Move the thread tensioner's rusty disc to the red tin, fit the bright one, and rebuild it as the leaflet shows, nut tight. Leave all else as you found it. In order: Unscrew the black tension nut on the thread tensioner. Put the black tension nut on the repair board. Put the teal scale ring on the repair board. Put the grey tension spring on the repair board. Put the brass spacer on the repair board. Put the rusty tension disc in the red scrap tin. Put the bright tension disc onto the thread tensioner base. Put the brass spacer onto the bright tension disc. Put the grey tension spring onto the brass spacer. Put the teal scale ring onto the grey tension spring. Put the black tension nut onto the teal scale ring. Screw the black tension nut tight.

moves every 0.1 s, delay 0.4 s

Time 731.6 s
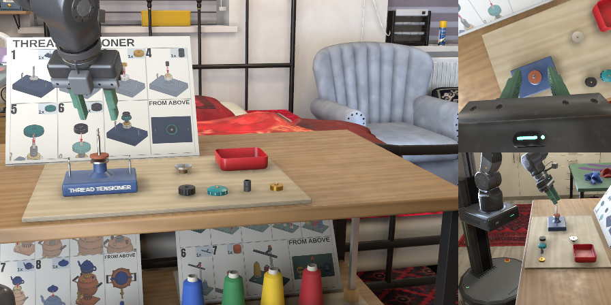C514 R442548501505585553600500492045e406429417

R500499500
R500501500
R500511500
R500522499
R501527500
R501525500
R500520499
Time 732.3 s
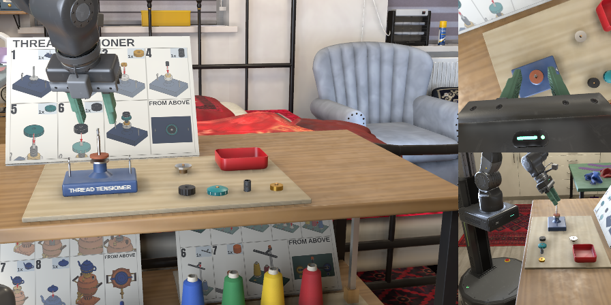C514 R442549501504585553600500493045e406429418

R500514499
R500509499
R500504500
hold
R499500499
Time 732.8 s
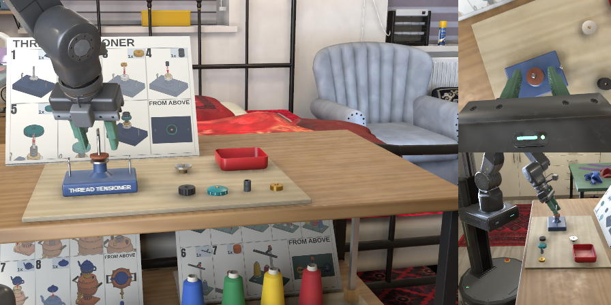C514 R442562501504585553600500493045e410433429

R499500499500500500460
R500500499500500500460
R500499499500500500460
R500499499500500500460
hold
hold
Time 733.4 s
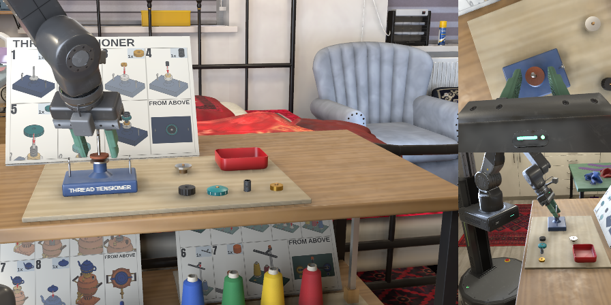C514 R442565501504585553600500493045e411434431

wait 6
R500500499
hold
hold
R501484499
R501469499
R500463499501500500500
R501465500
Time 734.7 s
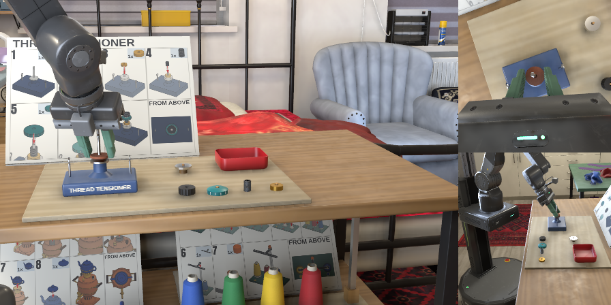C514 R442565501504585553600500493032e412434431

R505472502
R511480505
R520488512500501500500
R528494517
R537500522500502500500
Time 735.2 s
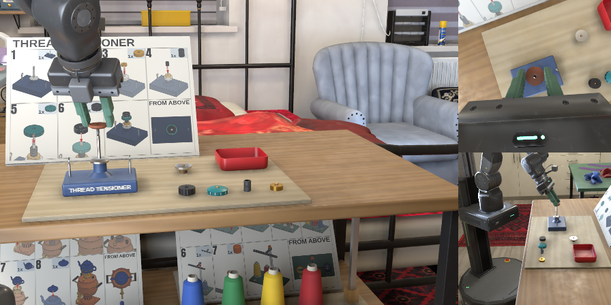C514 R442549501504584554600500493032e407430419

R542503525
R544507526
R544511526500501499500
R544514526501502499500
R544515525501502500500
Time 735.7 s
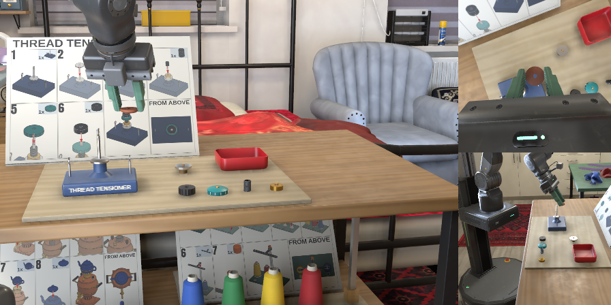C514 R457545510504585553600501491032e411431423

R544517525
R543519525500501499500
R542520525500502499500
R541520524
R534519520501501500500
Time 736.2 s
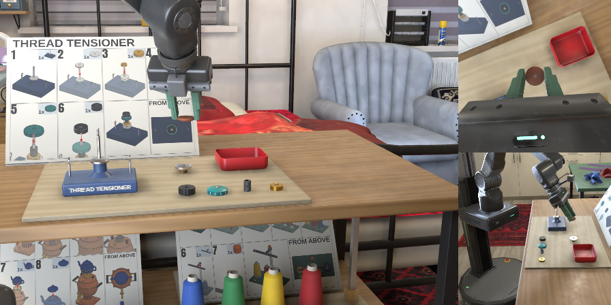C514 R483553524505585553599501488032e427442440

R526519515
R515517509501501499500
R507515504
R502508501
hold
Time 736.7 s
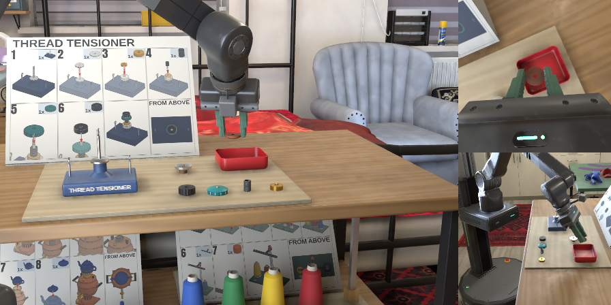C514 R504564537506585553599501486032e443458454

hold
hold
hold
hold
R498499500
hold
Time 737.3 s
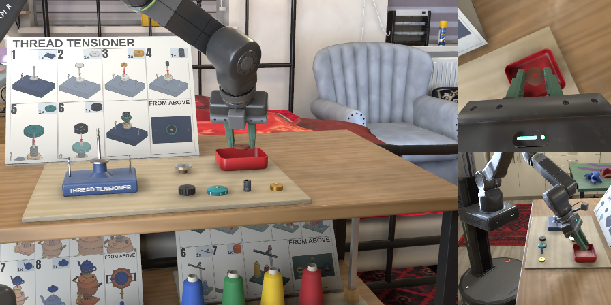C514 R508570539508584553599500486032e447464458

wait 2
R499506499
R499513499
R500516499
R500513499
R499509499
R499505499
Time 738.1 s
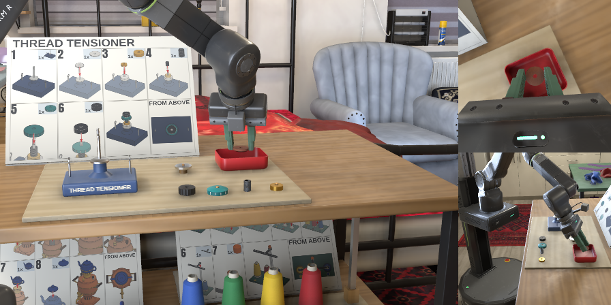C514 R507572539508584553599500486032e447465458

hold
hold
R499499500
hold
R499499499500500500510
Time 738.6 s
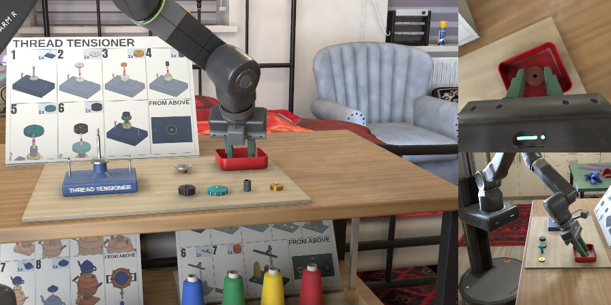C514 R507578539508584553599500486032e449468460

R499499499500500500507
hold
hold
hold
hold
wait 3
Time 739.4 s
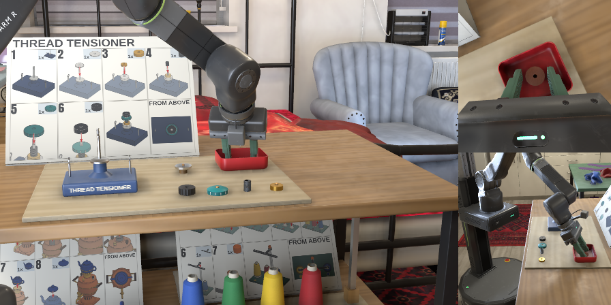C514 R507578539508584553599500486041e449468460

R500486500
R499474499
R493474496500501500500
R487482494499502500506
R477489489499502500500
R467493484499502500500
R457497480499503500500
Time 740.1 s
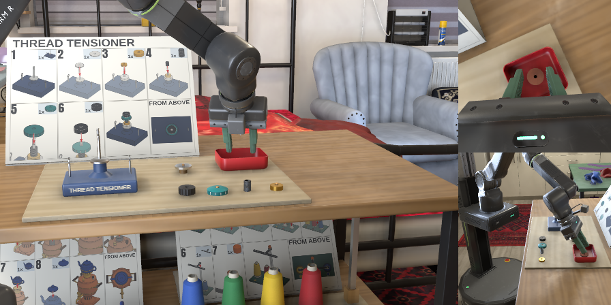C514 R507571539508584553599500485039e447465458

R453502478498503500500
R460506480498502501500
R470509485499502501500
R481511491499502500500
R490511495
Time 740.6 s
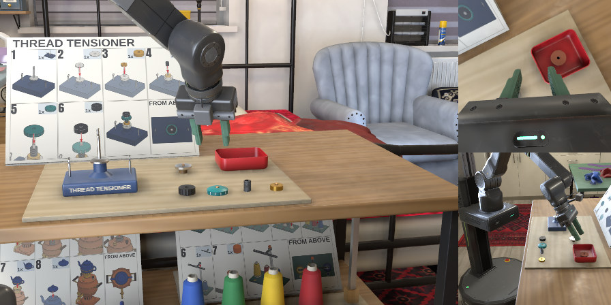C514 R490567531510585551598500481045e437454453

R496507498
hold
hold
R500506499
R500512499500501500500
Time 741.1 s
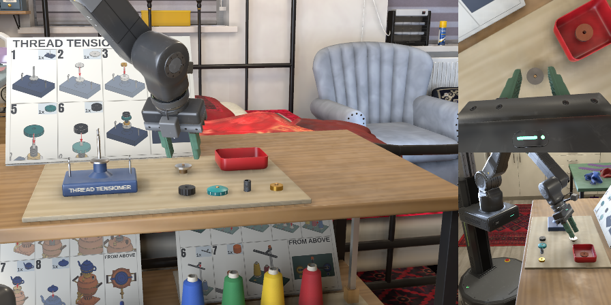C514 R478572525511586549597500478045e430450452

R500511499
R499505499
hold
hold
R500499500500500500460
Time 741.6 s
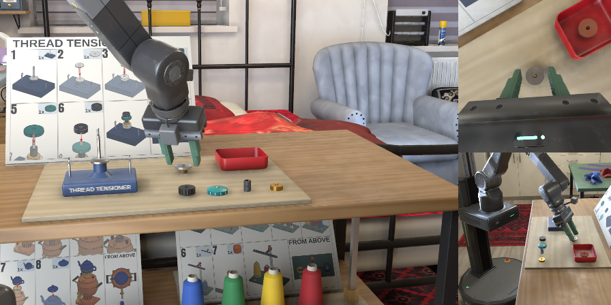C514 R478576525512586549597500477045e431452454

R500499500500500500460
R500500499500500500460
R499499499500500500467
hold
hold
hold
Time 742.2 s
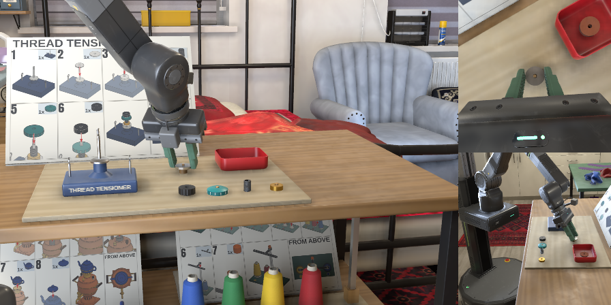C514 R478577525511586549597500477033e431453455

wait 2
R500491499
R499483499
R496478496500499500500
R491475493500498500500
R484474489500497500500
R477473484500497500500
R470474479500497500500
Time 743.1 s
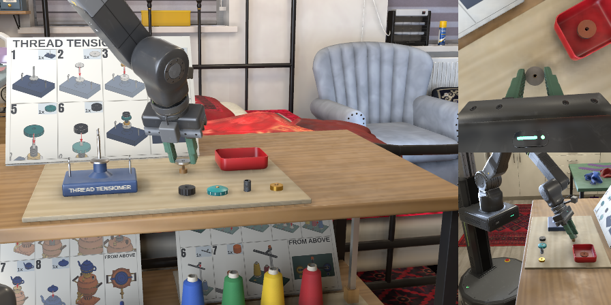C514 R478573525511586549597500477032e430451453

R466475476500497500500
R465476475500496500500
R464478475500496501500
R465481476500497501500
R467485477500497500500
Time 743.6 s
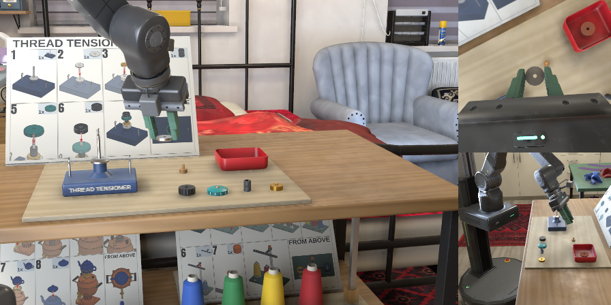C514 R468559518509586550598500482032e421440441

R472490480500496500500
R479494485500496501500
R487500491
R493504495499498500500
R497503498
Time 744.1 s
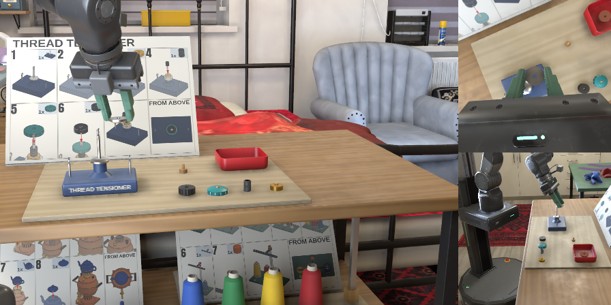C514 R449548505506586550599500488032e409431422

R499501499500500500500
hold
hold
hold
hold
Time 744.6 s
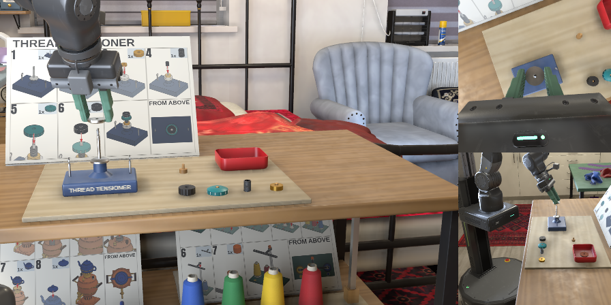C514 R442548501503587550600500493032e406429418

R501500500
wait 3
R500502499
R499506499
R499508500
R500509500
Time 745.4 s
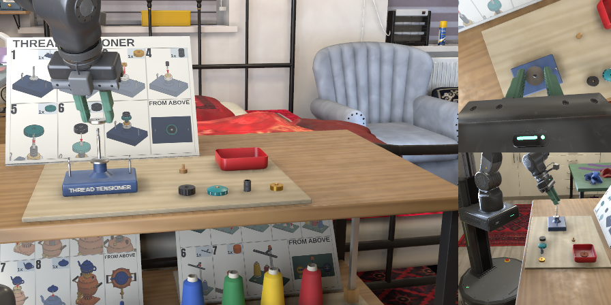C514 R442549501503586550600501492032e406429418

R500515499
R500522499
R500526499
R500525499
R500516499
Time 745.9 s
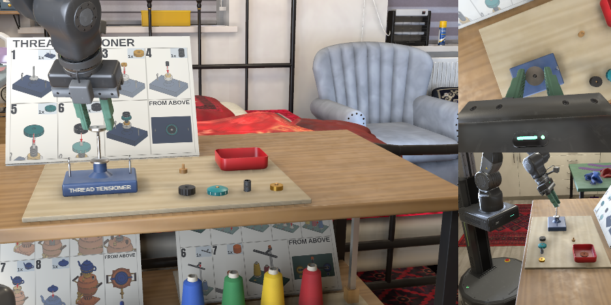C514 R442553501503586550600500492032e407430421

R500507499
hold
hold
hold
R500500500500500500510
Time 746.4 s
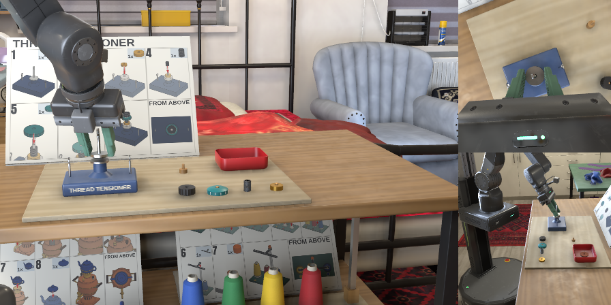C514 R442564501503586550600500492032e411434431

R500500500500500500509
hold
hold
hold
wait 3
R499485499
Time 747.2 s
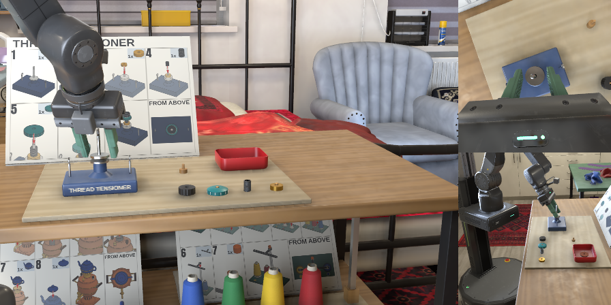C514 R442565501503586550600501492041e411434432

R499471499
R500465498
R501467499
R505474500500501500500
R511481500501503500494
R522488500501505500500
R531493499500507500500
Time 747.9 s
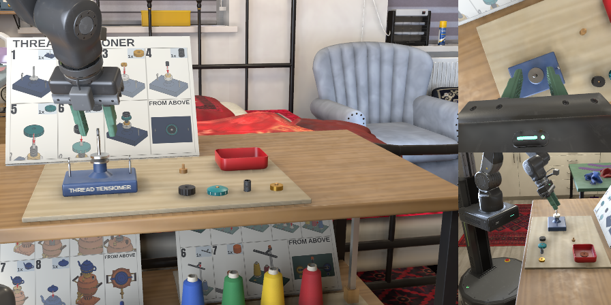C514 R442553501503586550600501492041e408431423

R540498499500507500500
R546502498500507499500
R548506498500507499500
R548509499500507500500
R548513499500507500500
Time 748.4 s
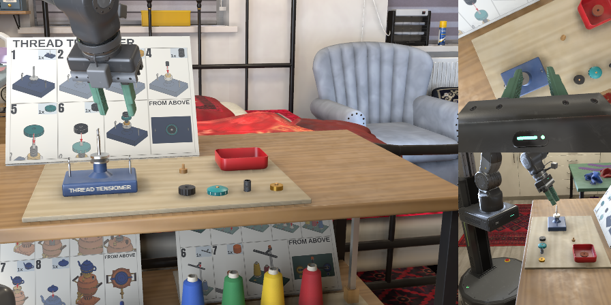C514 R453545501507586550599501484035e408429418

R547515498500507499500
R547517498501507499500
R548518498501507499500
R548520498500508499500
R547520498500507499500
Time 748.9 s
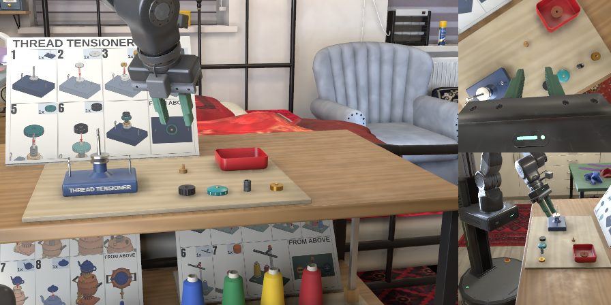C514 R480551500514586549596501471035e420434426

R546521498500507499500
R544521498500507500500
R536520498501507500500
R527519498501507499500
R517517499500506499500
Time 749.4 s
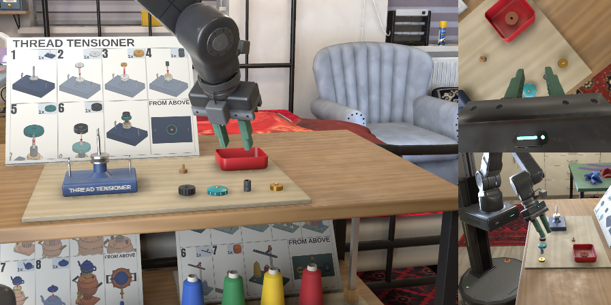C514 R507562499521586547591500459035e438443435

R508515500500504499500
R502508500
R499502499
hold
hold
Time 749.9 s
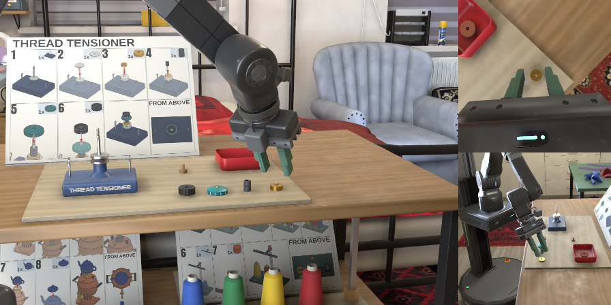C514 R523573498526586544585501448035e451454441

hold
hold
hold
R498498500
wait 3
R499507499
R499514499
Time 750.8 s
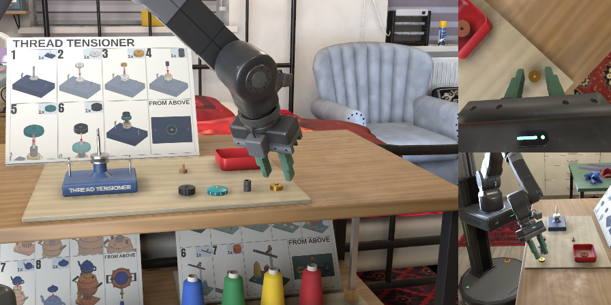C514 R523574498527586544585500447035e452455442

R499511500
R499505500
hold
hold
R499499499500500500465
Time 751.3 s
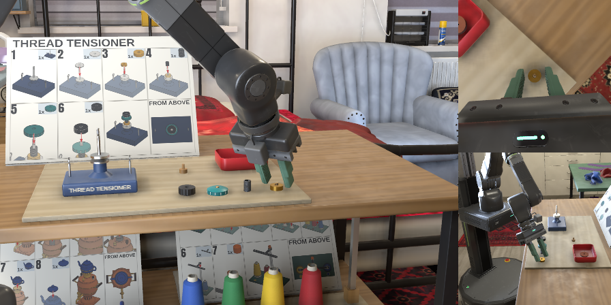C514 R523578498527586544585500447035e453457443

hold
hold
hold
hold
hold
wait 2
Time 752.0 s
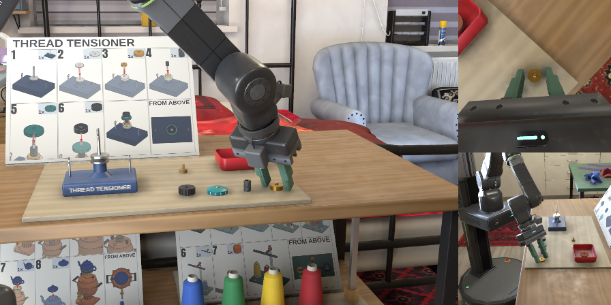C514 R523579498527586544585500447029e454458443

R499489500
R498480500
R493476500500499500500
R487477500500497500500
R478477500500495500500
R468476500500493500500
R459476501500493500500
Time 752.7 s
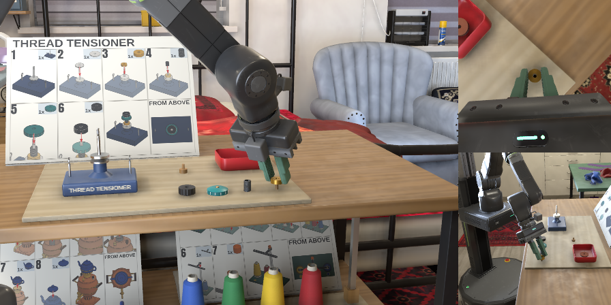C514 R523575498527586544585500447022e452455442

R453478501500493500500
R451479501500493500500
R451479501500493501500
R452481501500493501500
R452483500500492500500
